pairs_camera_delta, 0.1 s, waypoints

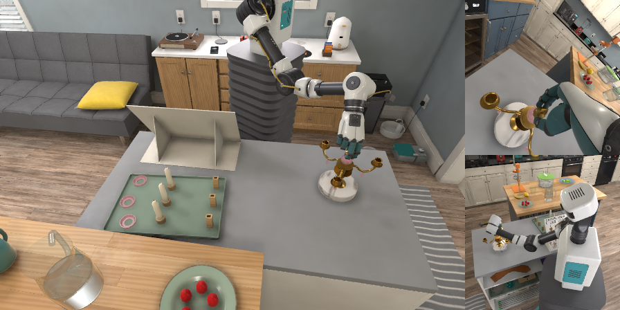R 398 -9 903, 3 74 67, -21 66 -72, 18, tips 15 30 124, 24 63 125, 6 63 125, -10 40 61, -21 40 55. Base. Camera 798, -3 -74 -68

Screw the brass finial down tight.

position x=+0 y=+1 z=+1 rotation rx=+0.7 ry=+7.9 rz=+7.7 grip=-15 thumb thumb_x=+2 thumb_y=+22 thumb_z=-8 index index_x=-2 index_y=-10 index_z=-3 middle middle_x=+0 middle_y=-10 middle_z=-4 ring ring_x=+0 ring_y=+1 ring_z=-3 little little_x=+0 little_y=+0 little_z=-2 | base forward=+0 left=+0 turn_left=+0.0
